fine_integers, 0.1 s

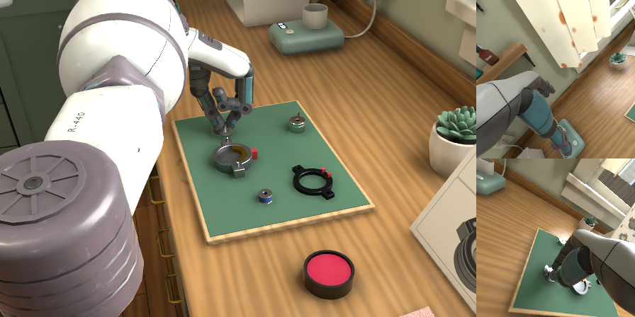R 618 109 42, 0 1 -100, 100 10 0, 0, tips 21 48 153, 25 69 154, 8 53 89. L 755 415 295, 0 0 -100, -100 0 0, 119, tips 22 14 152, 30 -130 154, 6 -130 154. Camera 724 -636 491, -9 81 -58, 100 9 -4
61817,10893,4153,-21052,-23265,-60,0,2149,4763,15262,2458,6894,15449,849,5344,8904,75509,41510,29544,22218,-22210,-1,11900,2151,1368,15189,2992,-12964,15358,582,-13014,15448

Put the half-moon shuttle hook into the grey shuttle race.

61821,10894,4790,-21054,-23266,-66,0,2235,5409,15092,2546,6365,15274,849,5354,8498,75507,41520,29559,22225,-22209,4,11900,2151,1368,15189,2992,-12964,15358,582,-13014,15448
